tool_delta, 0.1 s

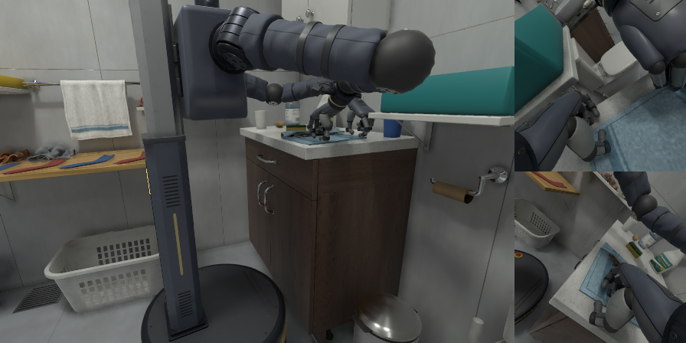R 202 127 856, -4 99 10, -39 -11 91, 14, tips 18 27 106, 17 68 108, 6 43 74, -10 41 66, -22 39 59. L 355 127 920, -4 100 9, -39 -10 91, 14, tips 17 -26 107, 17 -68 108, 6 -44 74, -10 -40 66, -21 -39 60. Base. Camera 1000, -1 26 97, 100 3 0

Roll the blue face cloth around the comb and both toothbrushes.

R500500502500500500499t500500500i500500500m500500500r500500500l500500500 L500500502500500500501t500500500i500500500m499500500r500500500l500500500 B500500500
